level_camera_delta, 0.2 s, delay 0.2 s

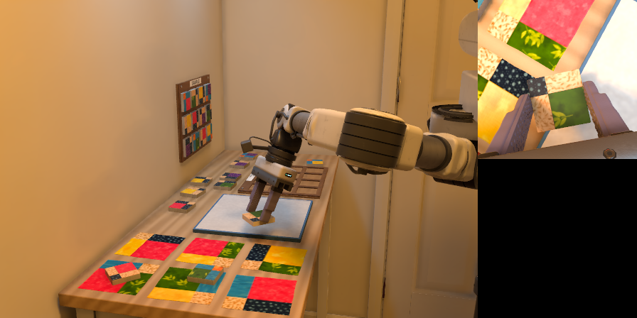R 39 414 1047, -37 91 -18, -44 0 90, 55. Base. Camera 1283, 0 26 96, 100 1 0

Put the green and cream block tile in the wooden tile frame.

R507501597500558500491 B500500500
